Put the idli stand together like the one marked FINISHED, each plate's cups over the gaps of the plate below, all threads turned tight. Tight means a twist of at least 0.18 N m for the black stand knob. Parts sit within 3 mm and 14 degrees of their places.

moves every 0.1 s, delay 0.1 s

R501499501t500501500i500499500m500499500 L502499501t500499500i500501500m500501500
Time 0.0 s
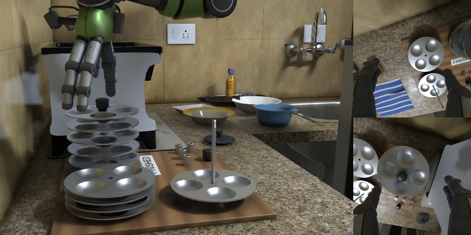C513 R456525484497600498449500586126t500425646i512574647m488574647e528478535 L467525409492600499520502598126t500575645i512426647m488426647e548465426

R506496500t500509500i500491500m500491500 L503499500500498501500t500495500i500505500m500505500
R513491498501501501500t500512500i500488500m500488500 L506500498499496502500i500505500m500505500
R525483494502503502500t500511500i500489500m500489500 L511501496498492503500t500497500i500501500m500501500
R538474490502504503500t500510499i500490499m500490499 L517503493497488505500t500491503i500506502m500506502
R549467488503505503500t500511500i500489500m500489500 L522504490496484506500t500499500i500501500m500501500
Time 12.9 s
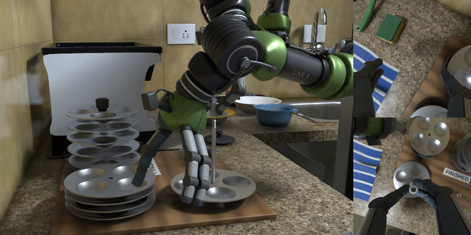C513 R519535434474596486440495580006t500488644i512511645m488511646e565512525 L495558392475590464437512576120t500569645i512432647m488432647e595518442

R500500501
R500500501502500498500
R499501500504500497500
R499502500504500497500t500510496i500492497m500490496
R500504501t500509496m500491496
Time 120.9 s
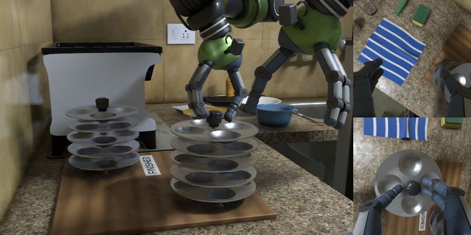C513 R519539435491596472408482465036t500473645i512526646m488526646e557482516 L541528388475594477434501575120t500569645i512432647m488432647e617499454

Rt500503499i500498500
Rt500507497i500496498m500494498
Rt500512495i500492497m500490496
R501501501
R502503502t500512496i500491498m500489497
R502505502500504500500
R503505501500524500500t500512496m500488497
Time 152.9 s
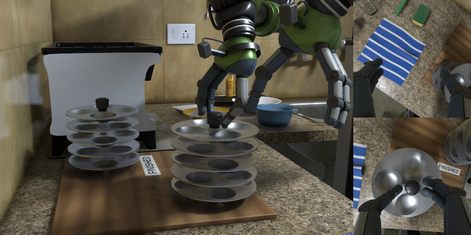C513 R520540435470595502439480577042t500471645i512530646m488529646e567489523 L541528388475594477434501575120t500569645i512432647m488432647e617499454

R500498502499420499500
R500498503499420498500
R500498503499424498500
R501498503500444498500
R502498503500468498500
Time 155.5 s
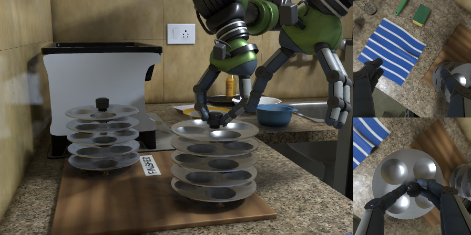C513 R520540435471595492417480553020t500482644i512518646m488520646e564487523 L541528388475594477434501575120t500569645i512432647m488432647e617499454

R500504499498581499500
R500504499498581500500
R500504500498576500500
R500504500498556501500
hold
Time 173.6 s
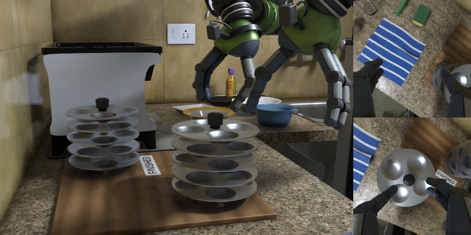C513 R522531439472596492428484567059t500461645i512537646m488537646e567490527 L541528388475594477434501575120t500569645i512432647m488432647e617499454

R526478563490489498500
R527479565490488498500
R526480562490488497500
R524482558491488497500
R520485547493490498500
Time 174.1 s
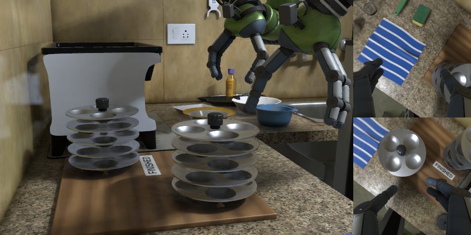C513 R532522463477594475418495557059t500461645i512537646m488538646e578498550 L541528388475594477434501575120t500569645i512432647m488432647e617499454

R515489535495493499500
R510493521497496499500
R505497511
hold
hold
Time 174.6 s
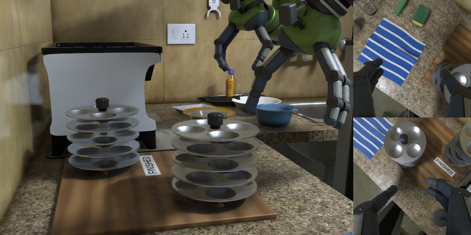C513 R537518474481593468414500550059t500461645i512537646m488538646e586499560 L541528388475594477434501575120t500569645i512432647m488432647e617499454

hold
hold
hold
hold
hold
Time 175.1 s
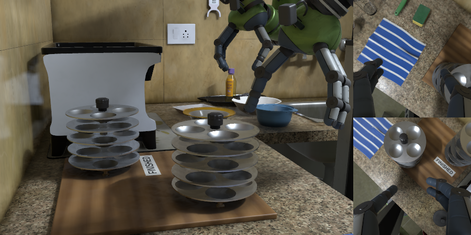C513 R537519474481593468414500550059t500461645i512537646m488538646e586499560 L541528388475594477434501575120t500569645i512432647m488432647e617499454

hold
hold
hold
hold
hold
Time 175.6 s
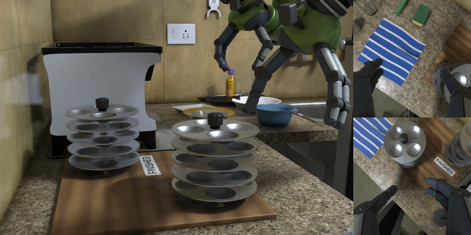C513 R537519474481593468414500550059t500461645i512537646m488538646e586499560 L541528388475594477434501575120t500569645i512432647m488432647e617499454

done
